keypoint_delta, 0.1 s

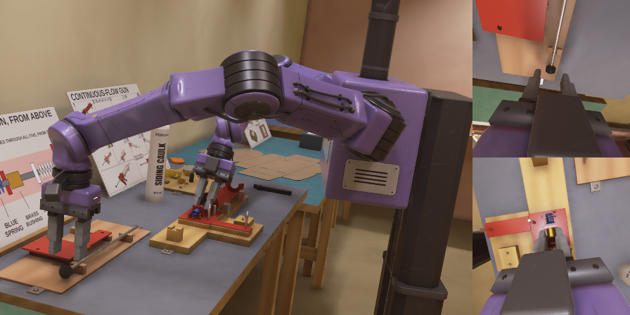R -33 438 1444, -21 88 -44, -96 -9 28, 20. L -259 430 1043, 0 100 0, 96 0 -28, 41. Base. Camera 492, 2 21 98, 99 -12 0

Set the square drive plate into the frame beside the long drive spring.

R499493500510500497489498503 L499500500 B500500500
